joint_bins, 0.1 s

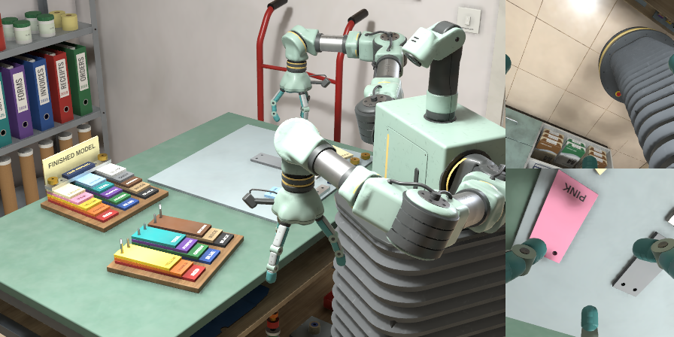R joints 75 131 -81 87 -110 105 70, 31 -717 953, 5 3 -100, 83 55 6, 86, tips 0 -51 147, 44 25 146, -44 25 146. L joints 109 37 -86 111 -113 122 -56, 427 149 1050, 0 0 -100, 0 -100 0, 142, tips 0 82 147, 71 -41 147, -71 -41 147. Torso joints 309. Base. Camera 976 1303 1840, -33 -84 -43, -93 38 -1

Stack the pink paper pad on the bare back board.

133 127 120 128 128 122 130 155 128 128 128 128 128 128 128 128 128 128 128 128 128 128 128 128 255 128 128 128 128 128 128 128 128 128 128 128 128 128
